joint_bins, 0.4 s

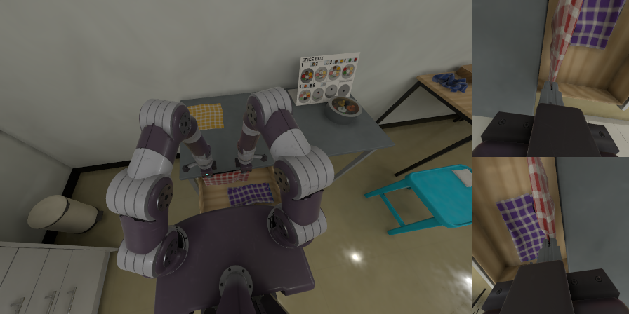R joints -12 27 37 104 2 11 -80, 374 -118 845, 1 1 -100, 100 0 1, 3. L joints -22 36 24 107 0 13 -69, 379 63 846, -1 0 -100, -100 0 1, 2. Torso joints 725. Base. Head -10 58. Camera 11 -12 1586, 52 -9 -85, -17 -99 0

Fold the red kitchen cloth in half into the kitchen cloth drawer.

128 133 130 125 128 124 128 15 128 132 130 126 128 125 128 0 128 128 128 128 128 128
